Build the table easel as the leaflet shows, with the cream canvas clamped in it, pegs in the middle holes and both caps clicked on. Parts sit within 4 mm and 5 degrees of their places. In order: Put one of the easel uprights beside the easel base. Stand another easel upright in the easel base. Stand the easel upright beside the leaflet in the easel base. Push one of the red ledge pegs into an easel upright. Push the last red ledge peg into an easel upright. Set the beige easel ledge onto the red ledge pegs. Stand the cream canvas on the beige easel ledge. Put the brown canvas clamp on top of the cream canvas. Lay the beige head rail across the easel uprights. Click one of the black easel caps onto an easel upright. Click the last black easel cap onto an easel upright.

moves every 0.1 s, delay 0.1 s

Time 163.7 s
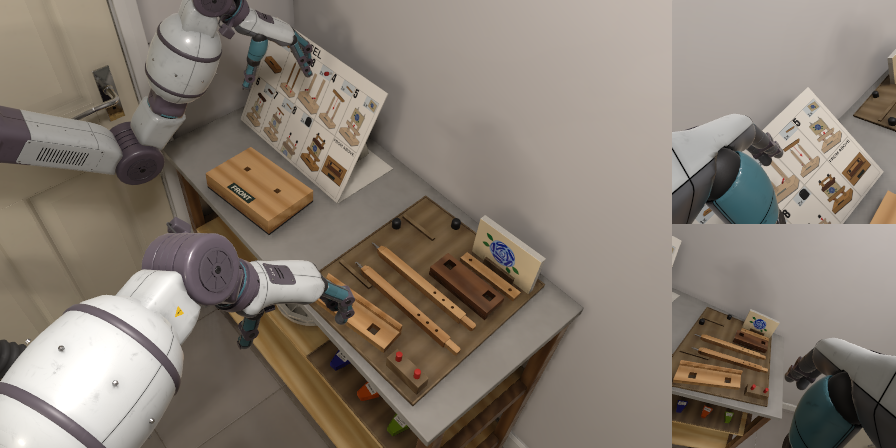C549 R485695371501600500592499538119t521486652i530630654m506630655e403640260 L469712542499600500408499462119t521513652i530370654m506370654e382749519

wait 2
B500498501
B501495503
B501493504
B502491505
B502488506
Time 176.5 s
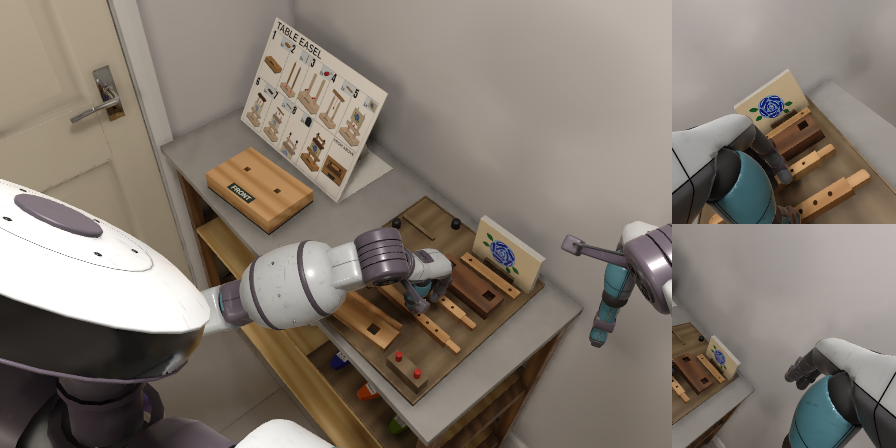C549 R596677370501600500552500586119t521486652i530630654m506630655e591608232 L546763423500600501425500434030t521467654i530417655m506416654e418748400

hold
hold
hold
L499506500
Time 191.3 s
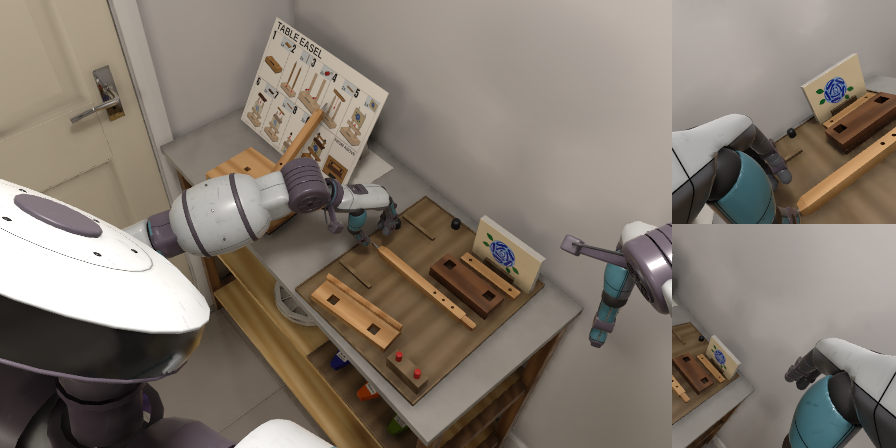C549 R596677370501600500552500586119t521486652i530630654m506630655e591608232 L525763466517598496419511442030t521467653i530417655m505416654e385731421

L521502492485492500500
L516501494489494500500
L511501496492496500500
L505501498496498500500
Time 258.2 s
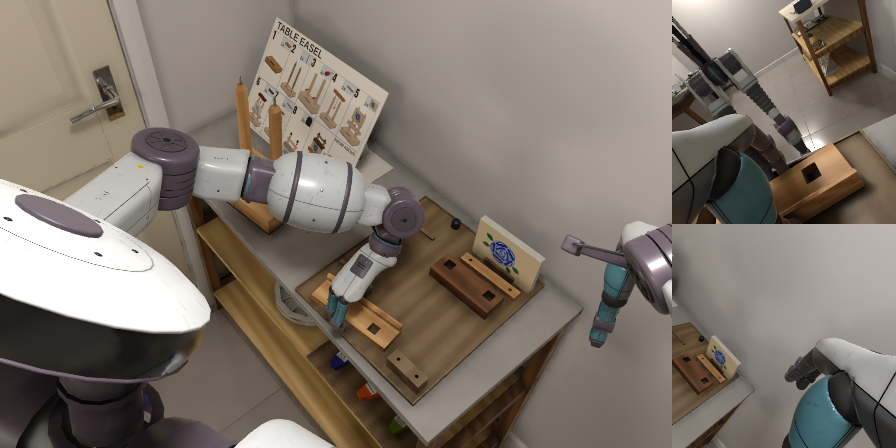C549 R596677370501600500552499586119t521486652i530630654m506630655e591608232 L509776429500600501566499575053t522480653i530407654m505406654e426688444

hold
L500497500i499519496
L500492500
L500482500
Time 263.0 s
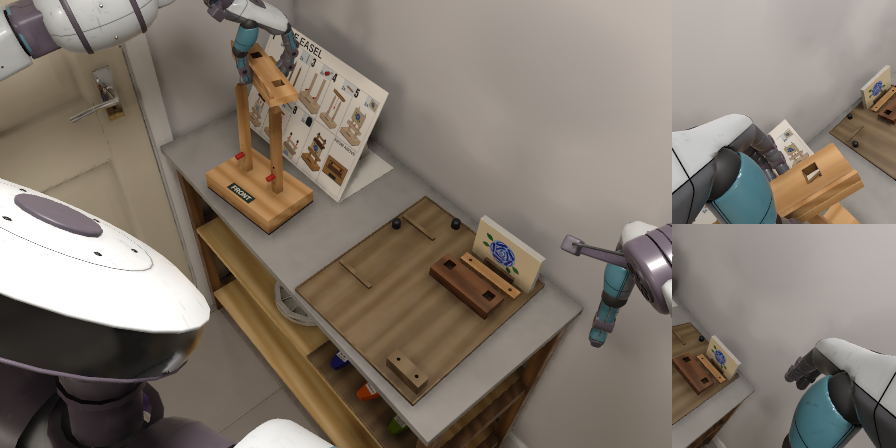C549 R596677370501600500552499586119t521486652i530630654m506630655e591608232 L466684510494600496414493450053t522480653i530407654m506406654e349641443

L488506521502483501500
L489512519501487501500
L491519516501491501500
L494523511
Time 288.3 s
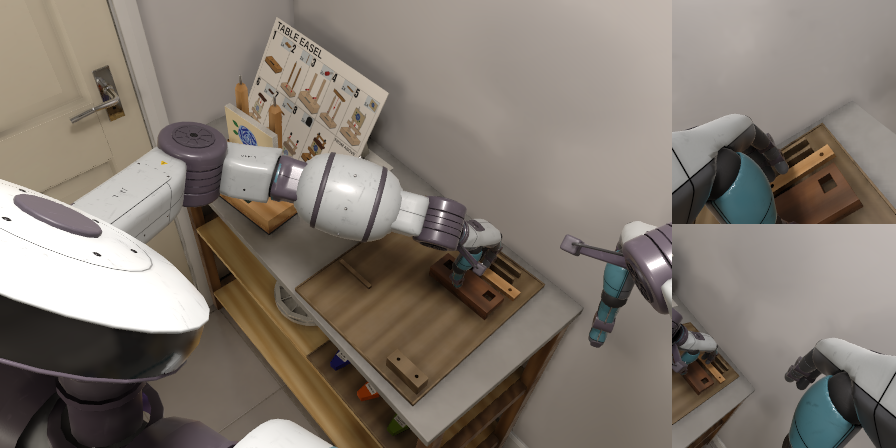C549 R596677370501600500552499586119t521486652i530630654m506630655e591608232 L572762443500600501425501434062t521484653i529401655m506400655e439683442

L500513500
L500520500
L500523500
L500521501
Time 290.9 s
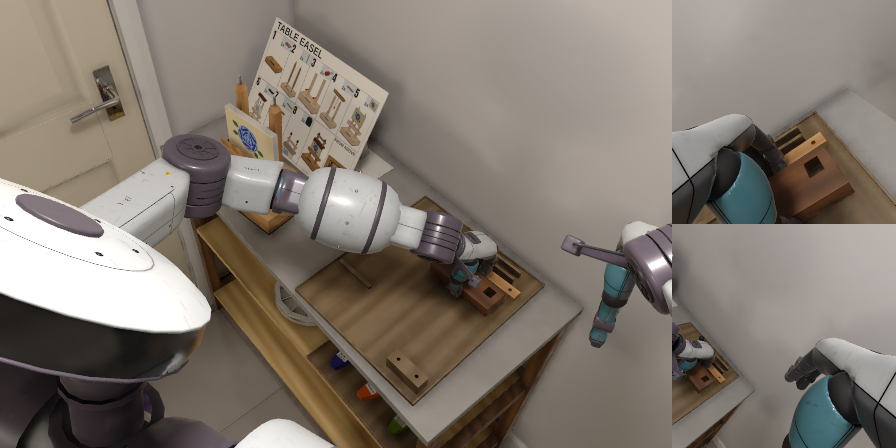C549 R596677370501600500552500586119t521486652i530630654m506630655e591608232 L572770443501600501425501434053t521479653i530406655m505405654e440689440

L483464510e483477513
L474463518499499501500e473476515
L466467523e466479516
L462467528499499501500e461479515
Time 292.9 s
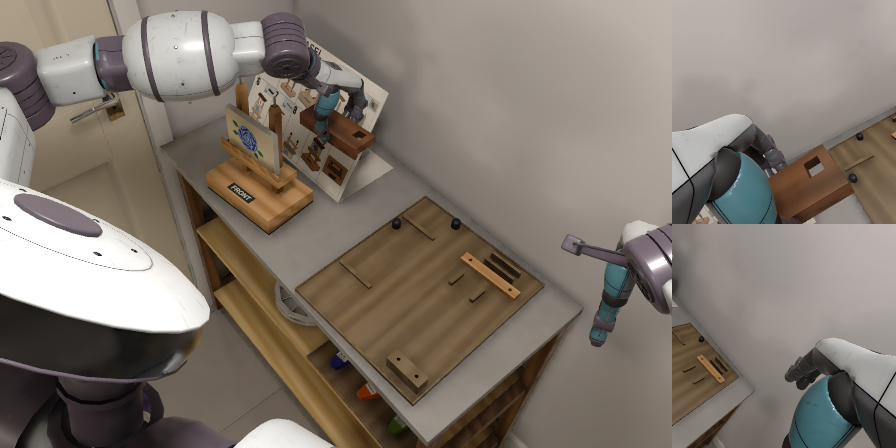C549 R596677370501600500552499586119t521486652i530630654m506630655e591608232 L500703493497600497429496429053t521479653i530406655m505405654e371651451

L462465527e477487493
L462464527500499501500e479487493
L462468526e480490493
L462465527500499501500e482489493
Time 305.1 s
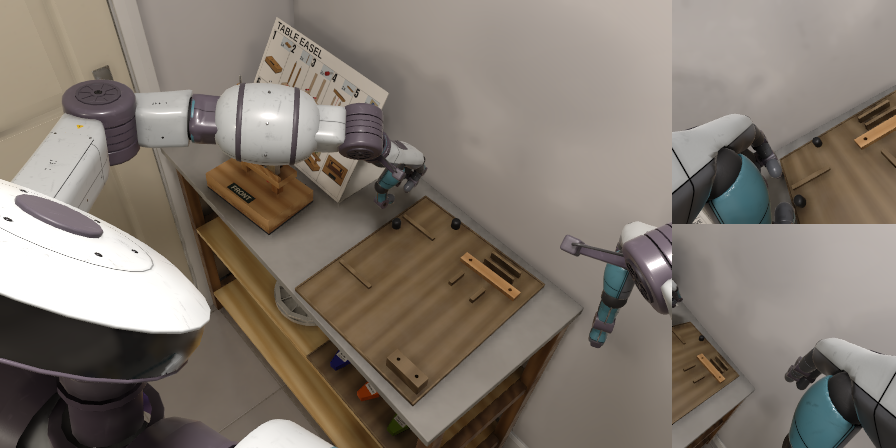C549 R596677370501600500552500586119t521486652i530630654m506630655e591608232 L536744476495600496428494431019t524469633i525414635m508445593e403669452

L545530485e545518491
L545532484500501499500e546520489
L546529486e546518486
L545530486501501499500e546518484
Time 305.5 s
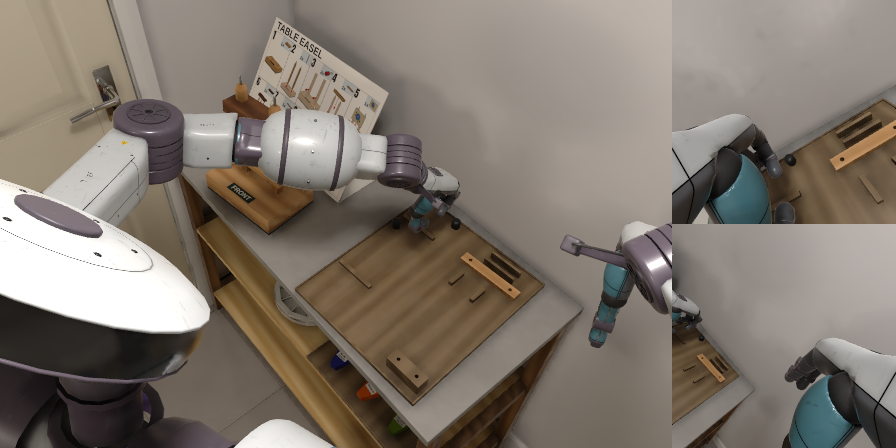C549 R596677370501600500552500586119t521486652i530630654m506630655e591608232 L555756470495600496427494432019t524469633i525414635m508445593e422676448

L543530486e545518482
L539531487e541519481
L530527491e532516483
L519525494
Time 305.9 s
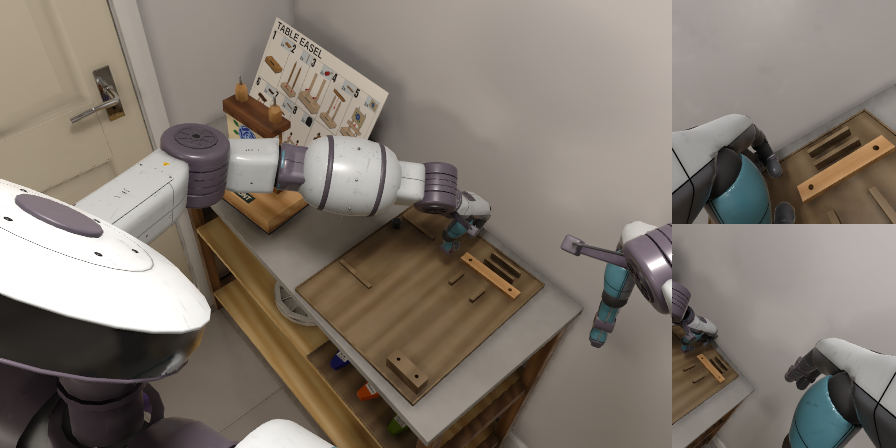C549 R596677370501600500552500586119t521486652i530630654m506630655e591608232 L572768465495600497427494432019t524469633i525414635m508445593e440684441

L509519498
L502513500
L500507500
hold
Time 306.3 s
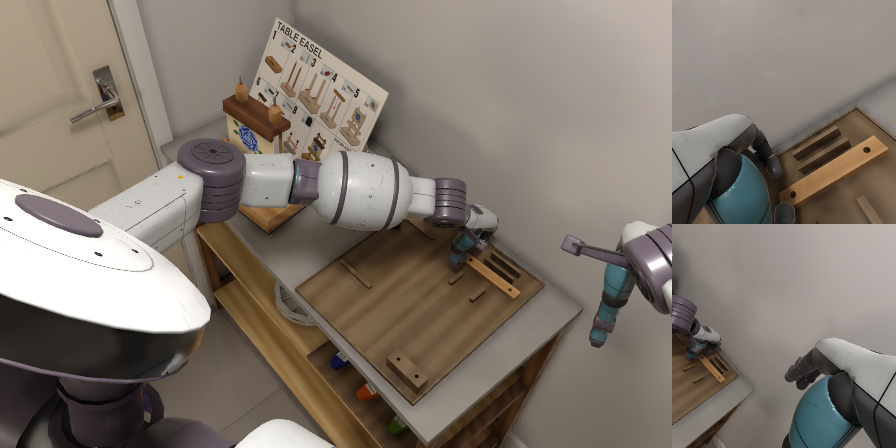C549 R596677370501600500552499586119t521486652i530630654m506630655e591608232 L575775463496600497427495432019t524469633i525414635m508445593e447688437

hold
L500500501500501500500
hold
hold
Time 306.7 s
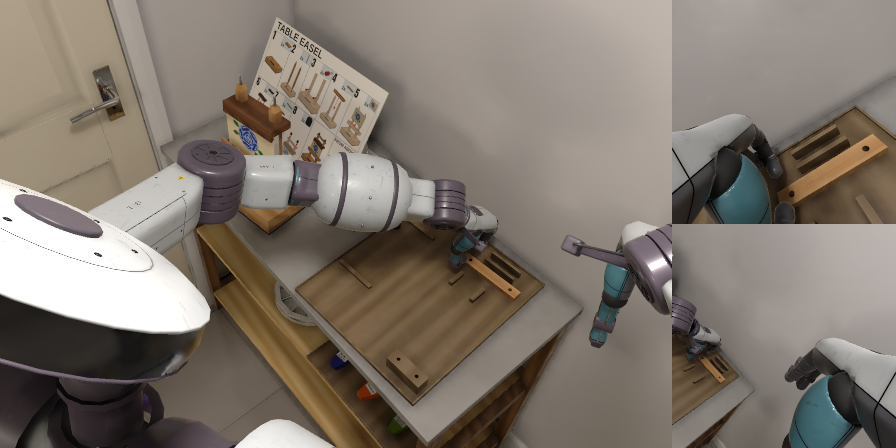C549 R596677370501600500552499586119t521486652i530630654m506630655e591608232 L575776463496600497426495433019t524469633i525414635m508445593e447689436

hold
hold
L500501500
L499503500
L499505499
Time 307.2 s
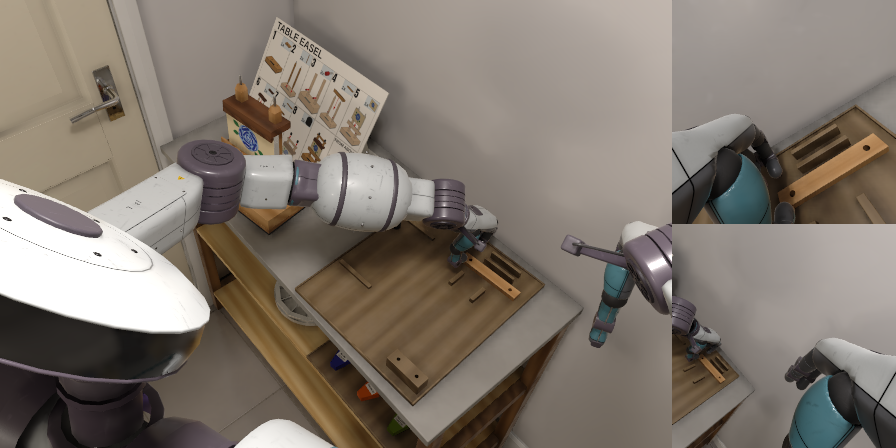C549 R596677370501600500552499586119t521486652i530630654m506630655e591608232 L575776464496600497426495433019t524469633i525414635m508445593e447689436

L499506500
L500505500
L500505500
L500505500
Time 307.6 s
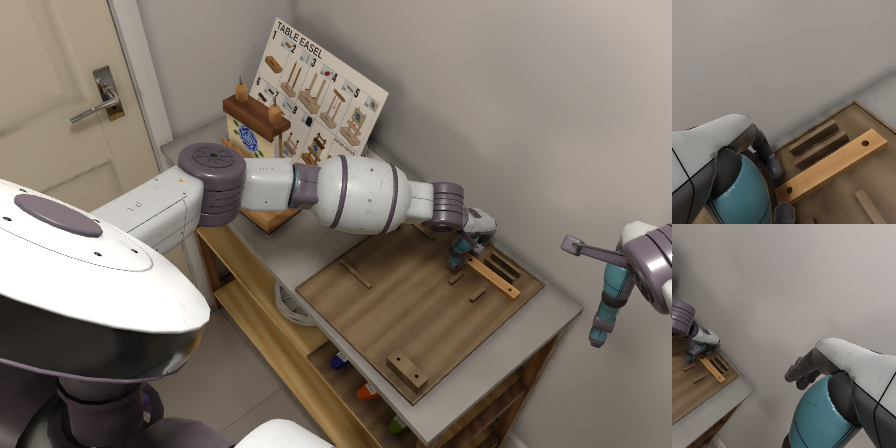C549 R596677370501600500552499586119t521486652i530630654m506630655e591608232 L575778463496600497426495433019t524469633i525414635m508445593e447690436

L500506500
L500506500
L500506500
L500505500
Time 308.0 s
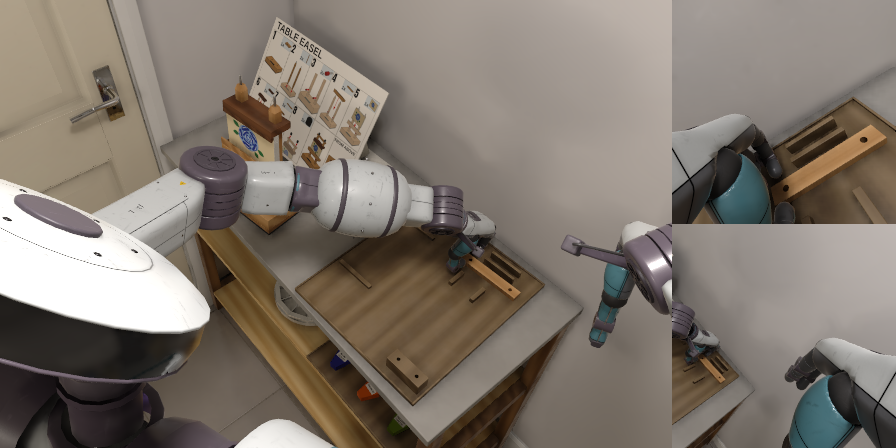C549 R596677370501600500552499586119t521486652i530630654m506630655e591608232 L575780463496600497426495433019t524469633i525414635m508445593e447691435

L500505500
L500505500
L500505500
L500500500i500499501
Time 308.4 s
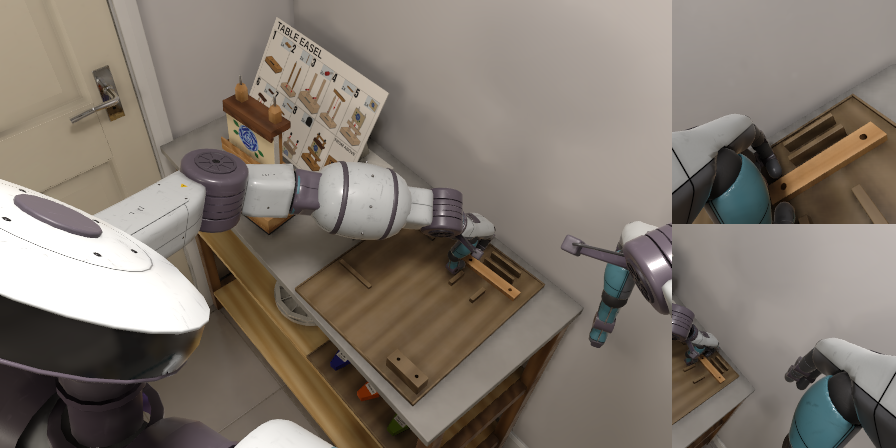C549 R596677370501600500552499586119t521486652i530630654m506630655e591608232 L575782464496600498426495433018t524469633i526415634m508445593e447692435

hold
Li499499502
L500500500
hold
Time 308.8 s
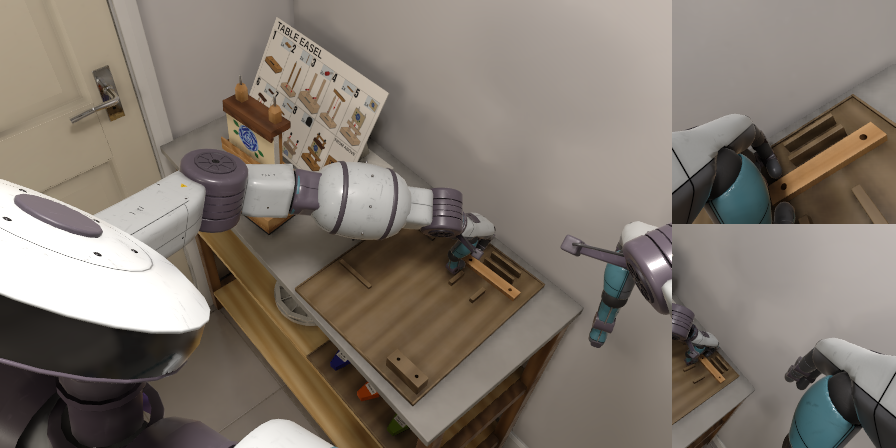C549 R596677370501600500552499586119t521486652i530630654m506630655e591608232 L575782463496600497426495433018t524469633i525415635m508445593e447692435

hold
Lt500497500i500503500
Lt500496500i501505500
Lt500496500
Lt500497500i501505500
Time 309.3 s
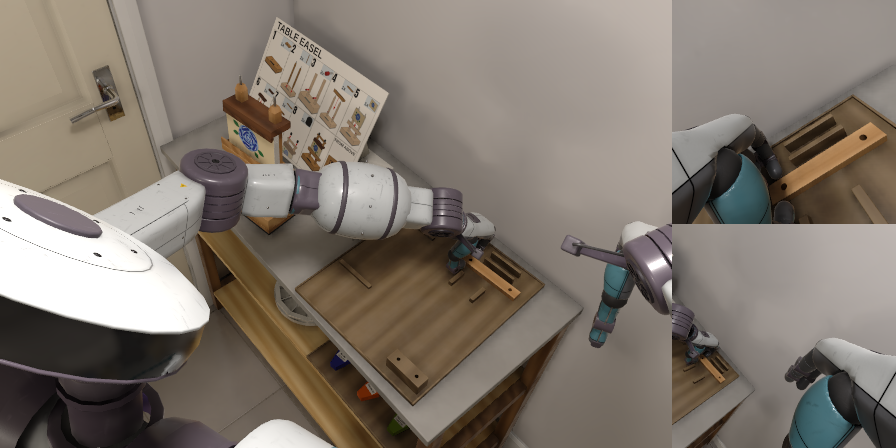C549 R596677370501600500552499586119t521486652i530630654m506630655e591608232 L575781463496600497426495433015t524467633i526417635m508445593e447692435

Li500505500
Lt500498500i500505500
Lt500498500i499500500
Lt500499499i500502499m500500499
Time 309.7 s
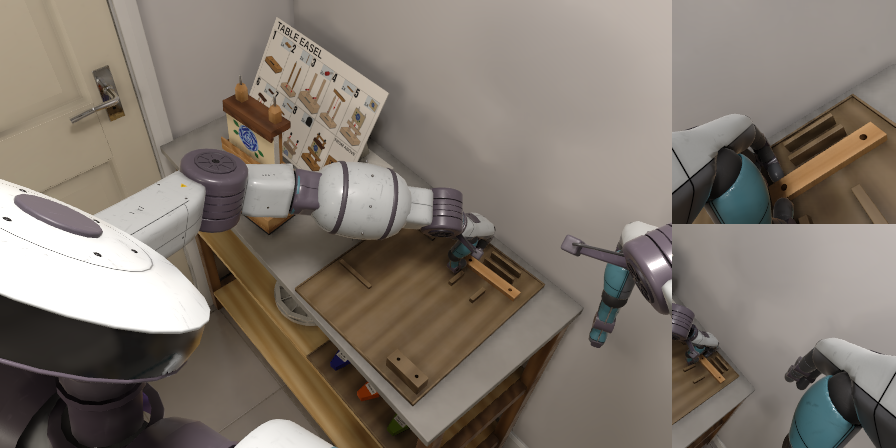C549 R596677370501600500552499586119t521486652i530630654m506630655e591608232 L575781463496600497426495433010t524464633i526423635m508445593e447692435

Lt501496498i501505497m500501496
Lt501493497i502509496
Lm500500496
Lt500491498i501509497m500500496
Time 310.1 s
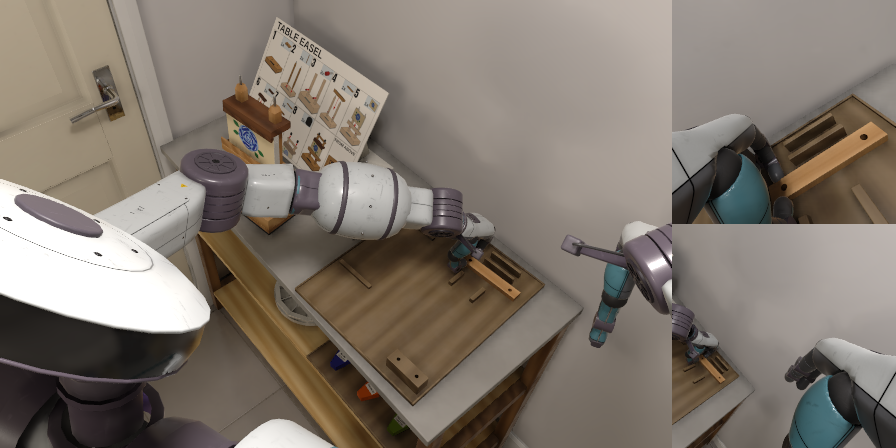C549 R596677370501600500552499586119t521486652i530630654m506630655e591608232 L575782463496600497426495433008t524463632i527424634m508446590e447692435

Lm500500496
Lt501491497m500500496
Li502510496m500500496
hold
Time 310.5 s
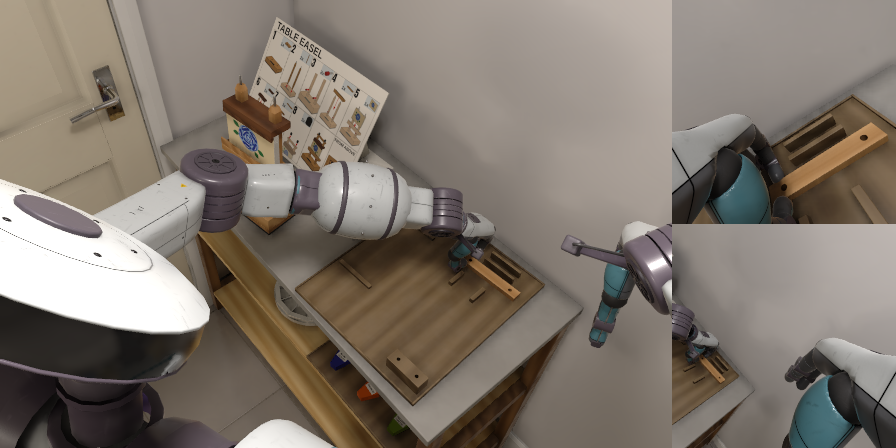C549 R596677370501600500552499586119t521486652i530630654m506630655e591608232 L575781463496600497426495433007t524463633i526423635m508446585e447692435

L500499500m501500496
L500496500
L500490500
L500485500m500499498
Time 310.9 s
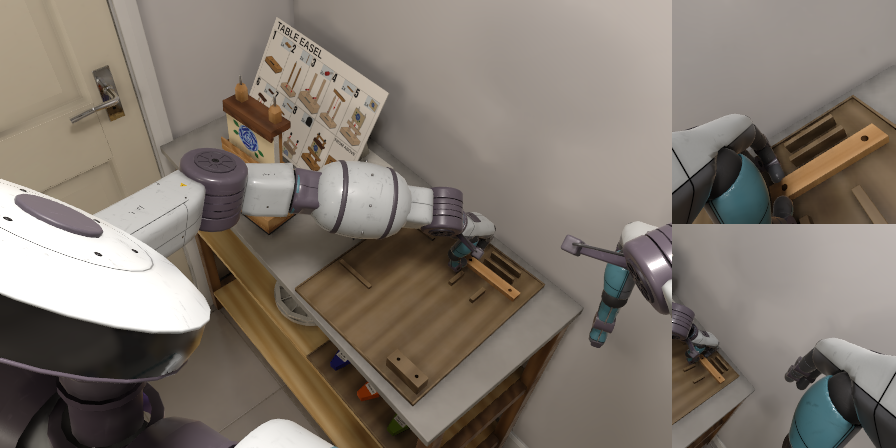C549 R596677370501600500552499586119t521486652i530630654m506630655e591608232 L575780463496600497426495433007t524463633i527424636m509446580e447692435

L500480500
L500477499
L500478500
L500484500e498489505
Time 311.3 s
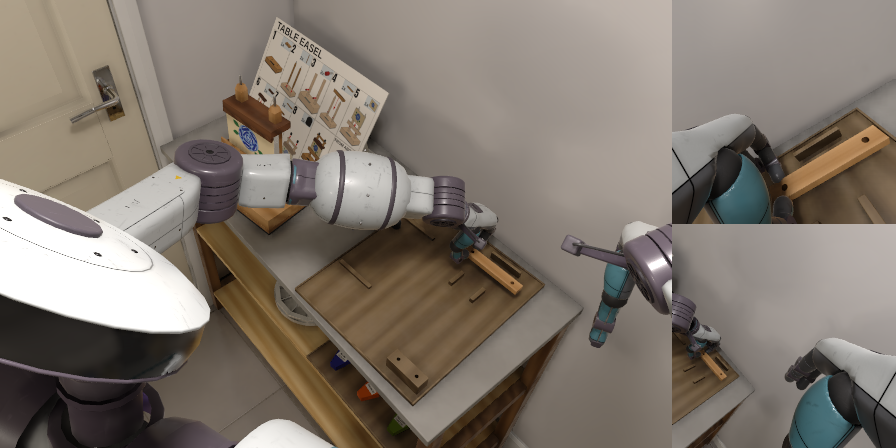C549 R596677370501600500552499586119t521486652i530630654m506630655e591608232 L575772463496600498426496433008t524463633i527424636m509445579e446689437

L500492500
hold
hold
hold
L493495504
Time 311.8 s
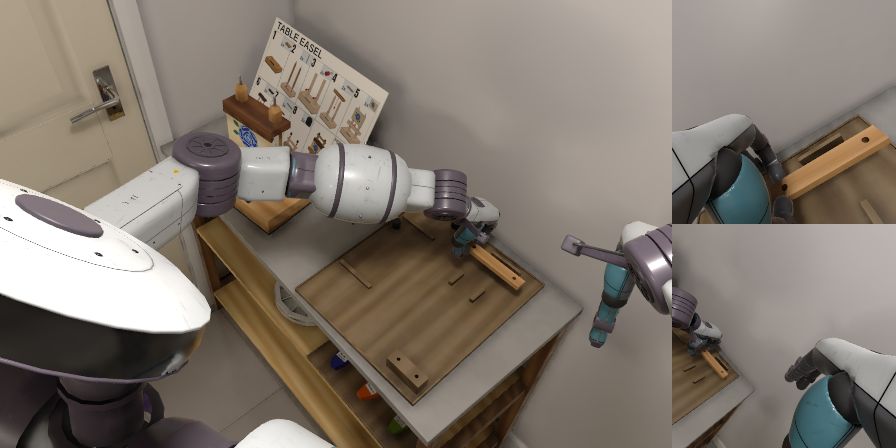C549 R596677370501600500552499586119t521486652i530630654m506630655e591608232 L575769463496600497426495433008t524463633i527424636m509445579e445686438

L485490508
L474481515499499500500
L466476518e466485516
L459472523499499501500e460481518
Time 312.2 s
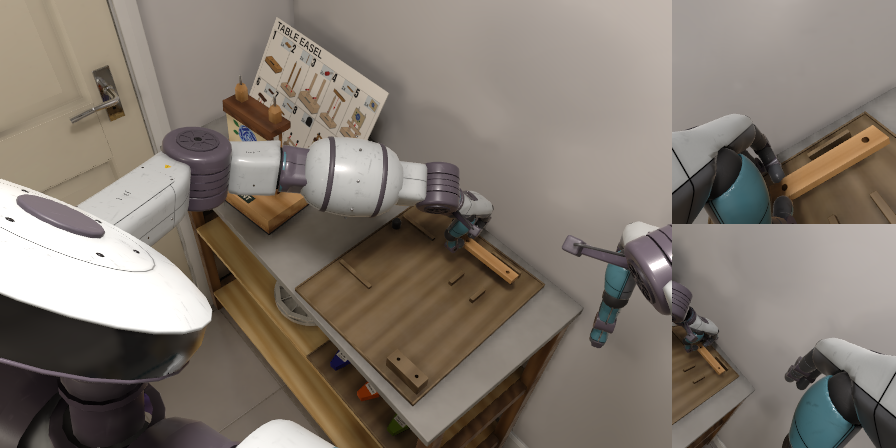C549 R596677370501600500552499586119t521486652i530630654m506630655e591608232 L570765466496600497426495433008t524463633i527424636m509445579e439684441

L457470523e458481517
L456470524499499501500e457482515
L456469524e457481512
L456468524498499501500e458481510
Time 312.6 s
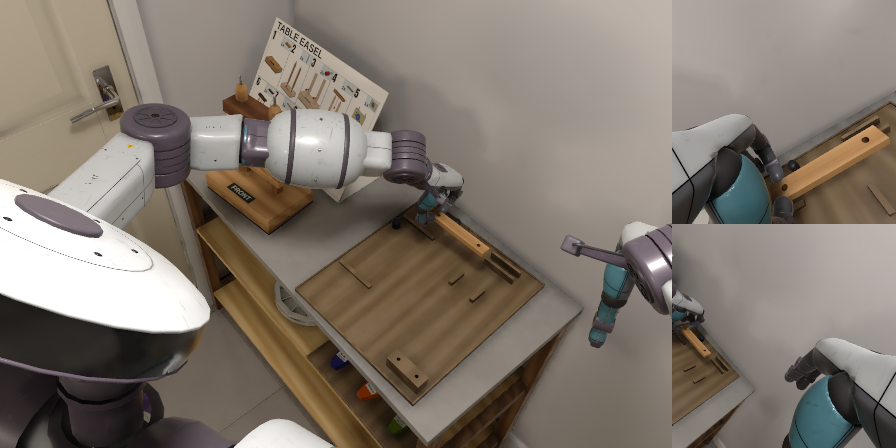C549 R596677370501600500552499586119t521486652i530630654m506630655e591608232 L553754476496600497427495432008t524463633i527424636m509445579e422677448

L455469524e459482508
L455470524498499502500e460482506
L456469525e461481505
L456469524e462482503
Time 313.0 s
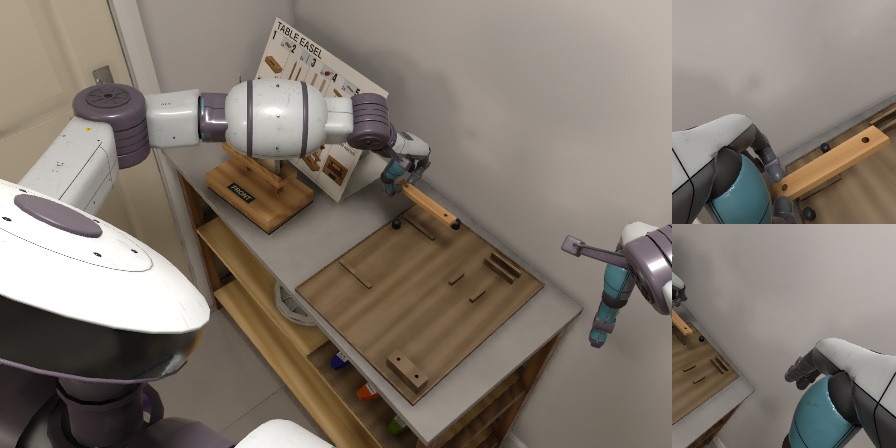C549 R596677370501600500552499586119t521486652i530630654m506630655e591608232 L535741485495600496428493431008t524463633i527424636m509445579e405670452

L456470524499499501500e462484501
L456467524e464483500
L456469524499499501500e466484499
L456468524499499501500e467484498
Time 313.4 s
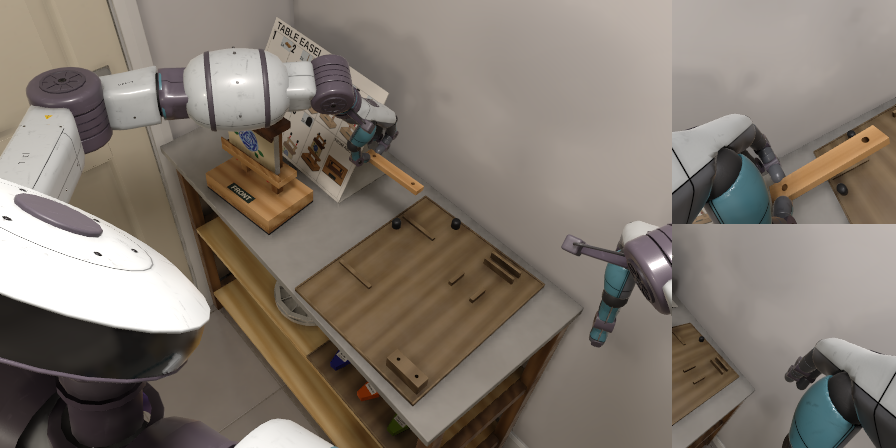C549 R596677370501600500552499586119t521486652i530630654m506630655e591608232 L517728495494600495429492430008t524463633i527424636m509445579e390663453

L458466524499499501500e469484496
L458466523e471485496
L457467523e472486495
L457468523499499501500e473487495
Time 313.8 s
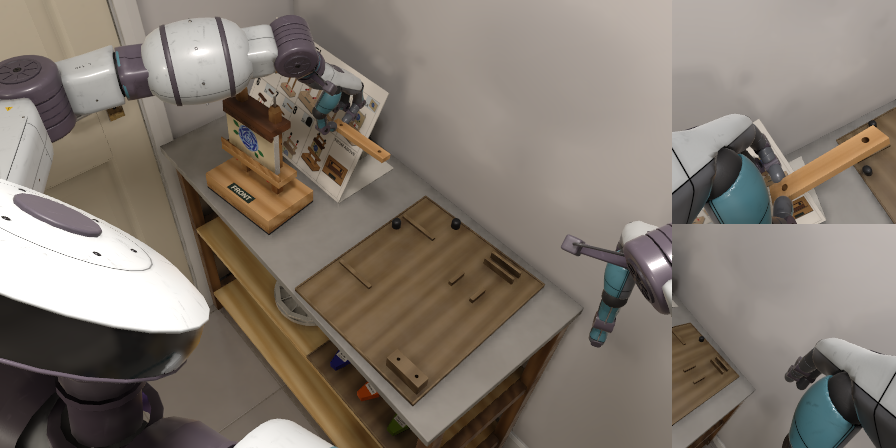C549 R596677370501600500552499586119t521486652i530630654m506630655e591608232 L500715505493600494430491429008t524463633i527424636m509445579e376656451

L458465524499499501500e476485494
L458468523e478487494
L458465524e479487494
L458467523499499501500e481489494
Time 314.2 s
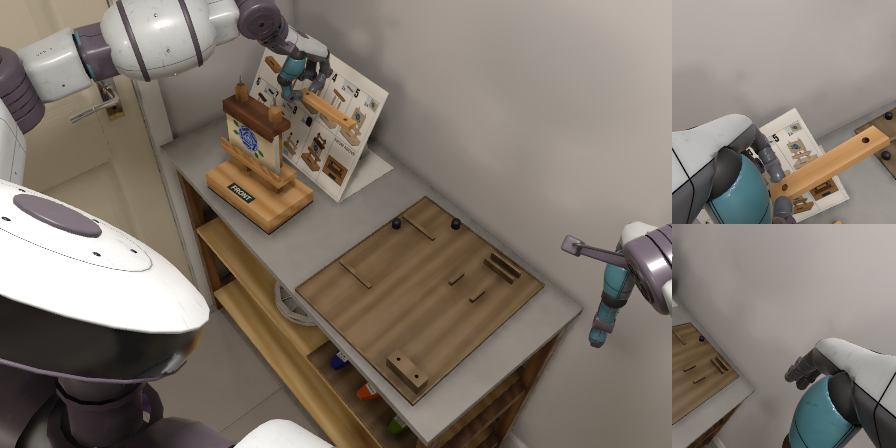C549 R596677370501600500552499586119t521486652i530630654m506630655e591608232 L483701515492599493431490429008t524463633i527424636m509445579e365651449

L458466523e484489495
L458467523t501492498i502510495m500499500e484488494
L459471523499499501500e487490495
L462482522499499500500e488494495
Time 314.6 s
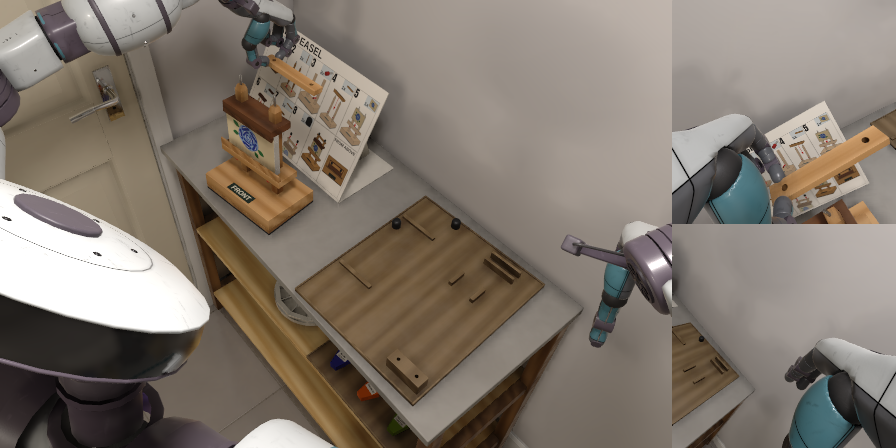C549 R596677370501600500552499586119t521486652i530630654m506630655e591608232 L465688524492599492431489428008t524463633i527424636m509445579e358647446

L467497520
L473518517499499499500
L479533513498499499500
L486537509
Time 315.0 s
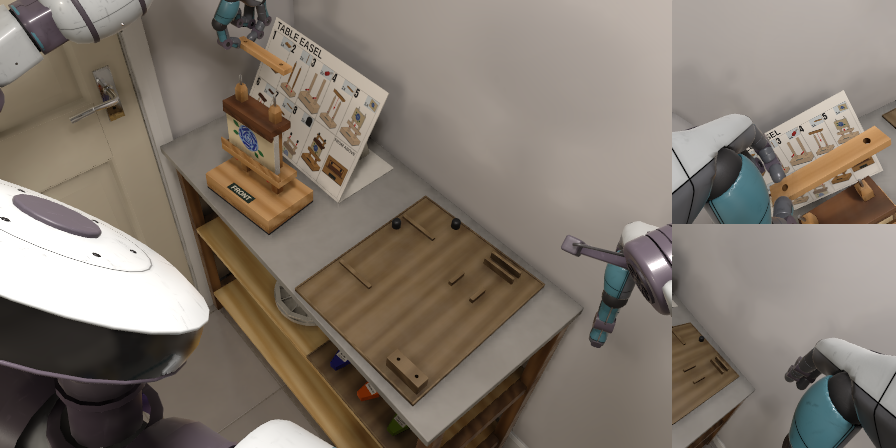C549 R596677370501600500552499586119t521486652i530630654m506630655e591608232 L451685532493599491432488427008t524463633i527424636m509444579e353646445

L491530507500499499500
L496519503
L498511500
hold
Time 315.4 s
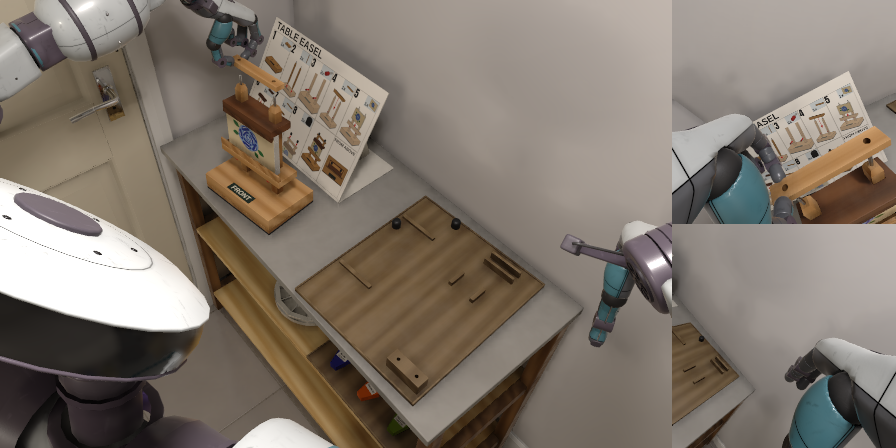C549 R596677370501600500552499586119t521486652i530630654m506630655e591608232 L447698535494599489433488427008t524463633i527424636m509444579e351652444

hold
hold
hold
L500501500
L500501500
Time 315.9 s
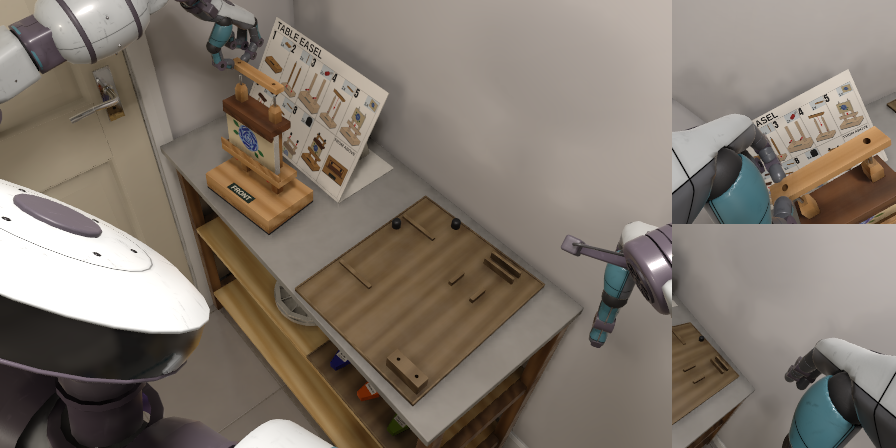C549 R596677370501600500552499586119t521486652i530630654m506630655e591608232 L447699535494599490433488427008t524463633i527424636m509444579e350652444

L500502500
L500504500
L500506500
L500506500
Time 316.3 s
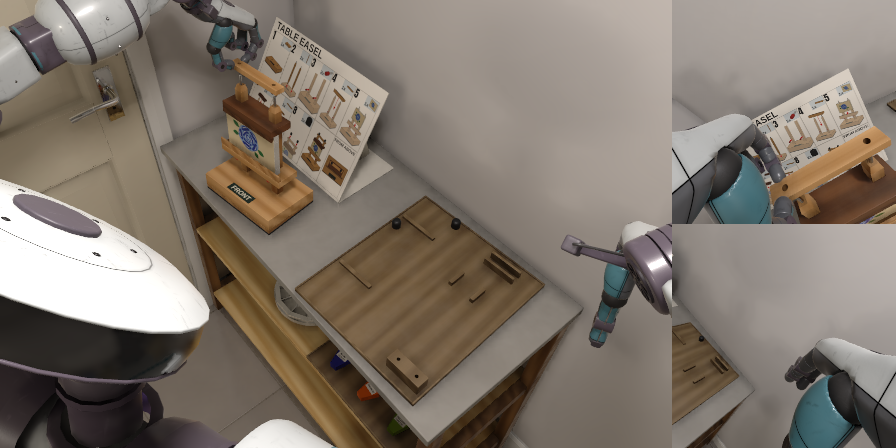C549 R596677370501600500552499586119t521486652i530630654m506630655e591608232 L447700535494599490433488427008t524463633i527424636m509444579e350652444

L500506500e498498499
L500506499
L500506499
L500505500501499500500
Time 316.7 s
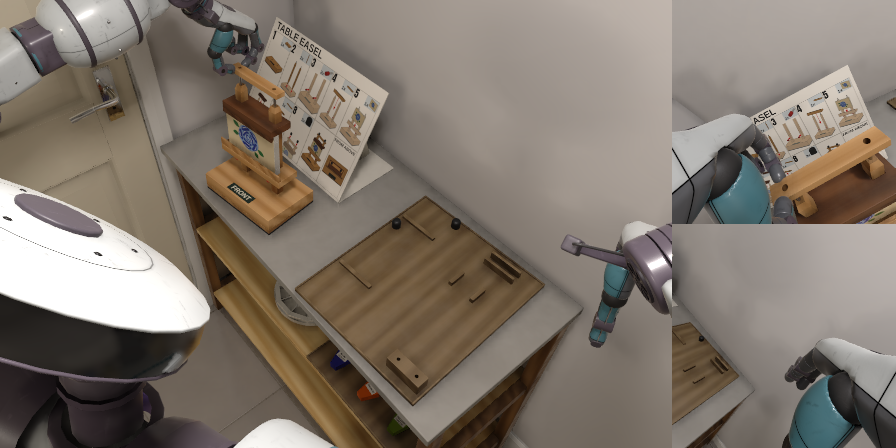C549 R596677370501600500552500586119t521486652i530630654m506630655e591608232 L447703535494599490433488427008t524463633i527424636m509444579e350652443

L499505500
L499506500
L500506500
L500506500
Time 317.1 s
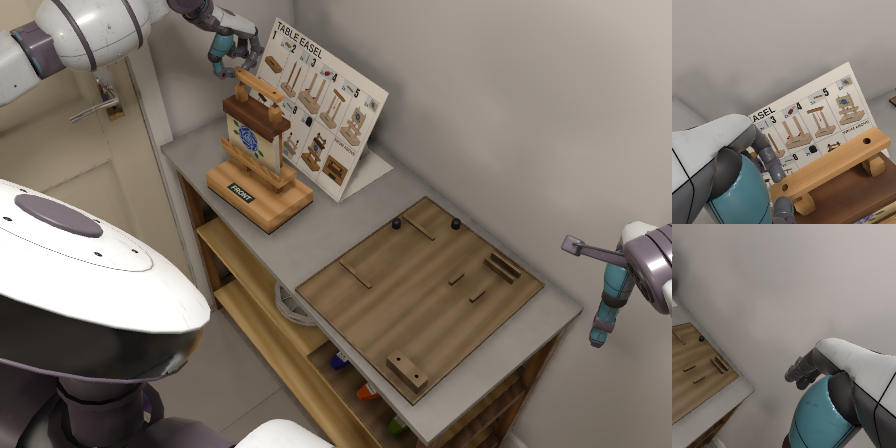C549 R596677370501600500552499586119t521486652i530630654m506630655e591608232 L447705535494599490434489426008t524463633i527424636m509444579e349653443

L500506499
L500506499
L500506500
L499506500
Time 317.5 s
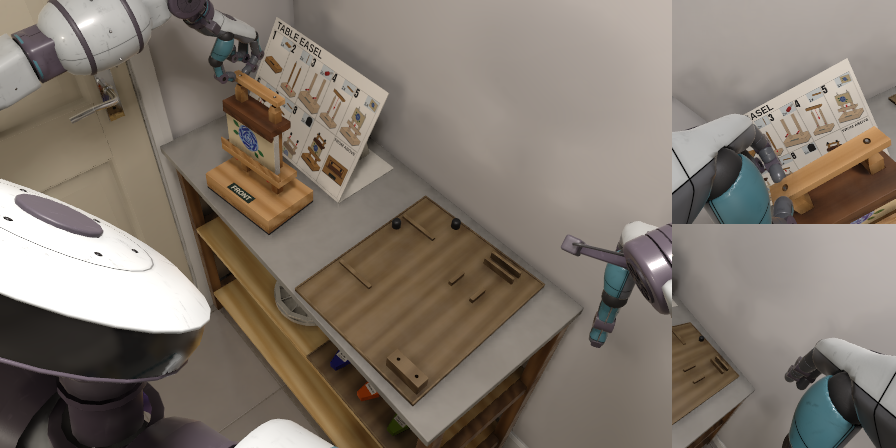C549 R596677370501600500552499586119t521486652i530630654m506630655e591608232 L447707535494599490434489426008t524463633i527424636m509444579e349654443

L499506500
L500505500
L500504500
L500503500
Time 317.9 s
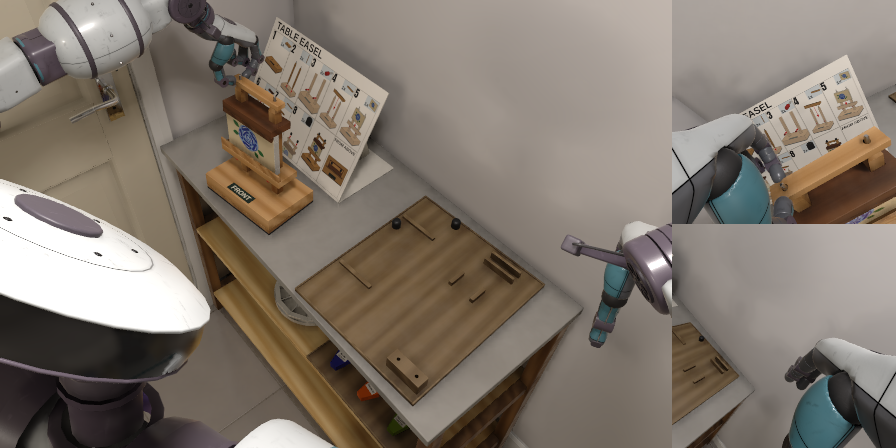C549 R596677370501600500552499586119t521486652i530630654m506630655e591608232 L447710535494599490434489426008t524463633i527424636m509444579e349655443

hold
L500500500
hold
hold
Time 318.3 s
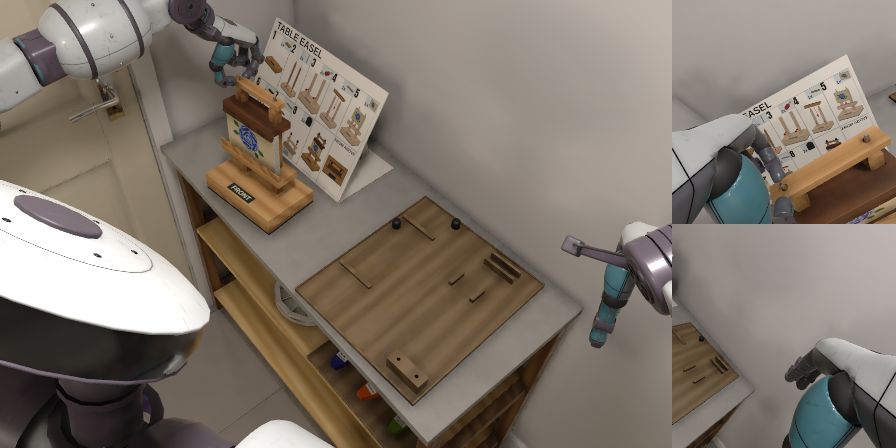C549 R596677370501600500552499586119t521486652i530630654m506630655e591608232 L447710535494599491434489426008t524463633i527424636m509444579e349655443

hold
hold
hold
Lt501495498i500507496
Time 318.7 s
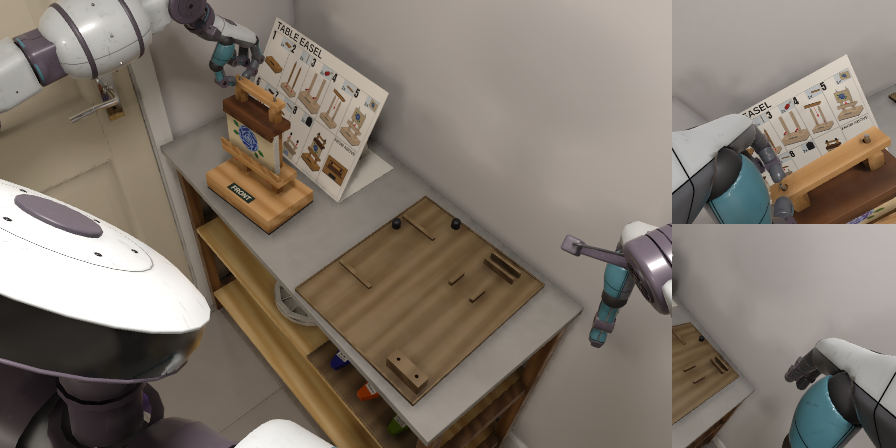C549 R596677370501600500552499586119t521486652i530630654m506630655e591608232 L447710535494599491434489426008t524463633i527424636m509444579e349655443

Lt500499500i500502499
Lt500501500i500499500
hold
Lt500501500i500499500
Lt500501500i500499500
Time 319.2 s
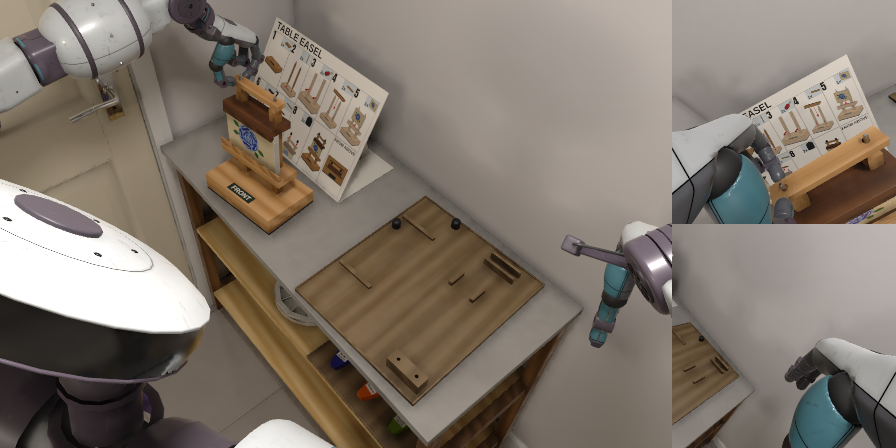C549 R596677370501600500552499586119t521486652i530630654m506630655e591608232 L447710535494599490434489426011t524465633i527422636m509444579e349655443

Lt500504500i500496500
Lt500508499i499490499m500501505
Lt500507500i499492499m500500507
Lt500502500m500500507
L500499500i499500500m499500507
